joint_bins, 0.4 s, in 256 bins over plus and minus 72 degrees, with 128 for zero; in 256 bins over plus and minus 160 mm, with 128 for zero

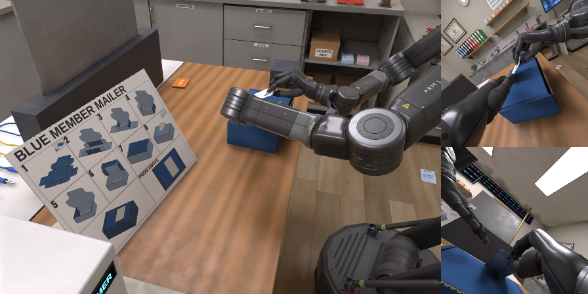R joints 38 0 -79 80 -66 -61 97, 510 162 139, 87 23 -44, 43 11 90, 0, tips 15 39 124, 24 50 125, 6 50 125, -10 43 56, -22 42 51. L joints 42 58 -45 75 116 -60 -67, 499 328 91, 8 -27 -96, -48 83 -28, 30, tips 55 -104 74, 27 -144 97, 4 -153 102, -17 -146 96, -39 -123 85. Torso joints 379. Base. Camera 91 1065 637, 46 -66 -59, -83 -56 0

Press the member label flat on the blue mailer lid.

125 129 130 131 137 129 120 0 128 128 128 128 128 128 128 128 128 128 128 128 128 128 128 128 125 126 131 124 132 136 77 128 128 128 128 128 128 128 128 128 128 128 128 128 128 128 128 128 128 128
